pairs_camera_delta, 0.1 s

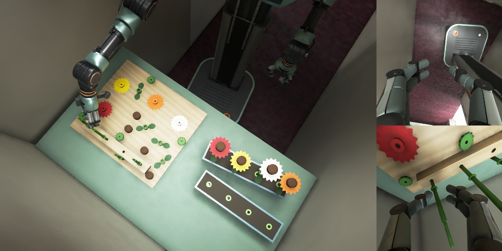R -395 -21 1093, -22 66 72, 58 68 -44, 26, tips 0 -22 145, 12 21 147, -12 21 147. L 422 -228 1284, 2 27 96, -91 -40 13, 39, tips 0 29 145, 12 -28 147, -12 -28 147. Base. Camera 1168, 1 -25 -97

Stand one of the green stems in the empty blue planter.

R: position x=-19 y=+9 z=+1 grip=-10 thumb thumb_x=+0 thumb_y=+5 thumb_z=+0 index index_x=+0 index_y=-6 index_z=+0 middle middle_x=+0 middle_y=-6 middle_z=+0 | L: position x=+0 y=+0 z=+0 rotation rx=+0.0 ry=+0.0 rz=+0.0 grip=+1 thumb thumb_x=+0 thumb_y=+1 thumb_z=+1 index index_x=+0 index_y=+0 index_z=+0 middle middle_x=+0 middle_y=+0 middle_z=+0 | base forward=+0 left=+0 turn_left=+0.0
